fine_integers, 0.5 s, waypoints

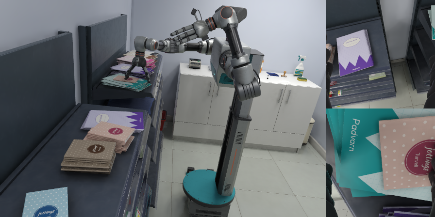R 628 119 1151, 4 0 -100, 99 -13 4, 126, tips 0 -75 145, 23 75 146, 0 75 146, -23 75 146. L 402 509 1476, 85 -4 -53, -18 -96 -22, 126, tips 0 76 145, 23 -74 147, 0 -74 147, -23 -74 147. Base. Camera 432 1747 1655, 1 -92 -40, -99 -5 9
62845,11877,115056,23392,20612,433,12610,0,-7533,14508,2303,7463,14633,0,7472,14629,-2303,7478,14627,40177,50851,147631,-26280,4036,-14685,12610,0,7575,14485,2303,-7410,14652,0,-7410,14652,-2303,-7410,14652,0,0,0

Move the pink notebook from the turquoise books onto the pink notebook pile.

58511,12432,114880,23322,20574,357,12610,0,-7528,14510,2303,7360,14675,0,7246,14730,-2303,7360,14675,40184,50847,147632,-26279,4036,-14684,12610,0,7575,14485,2303,-7410,14652,0,-7410,14652,-2303,-7410,14652,1,0,0
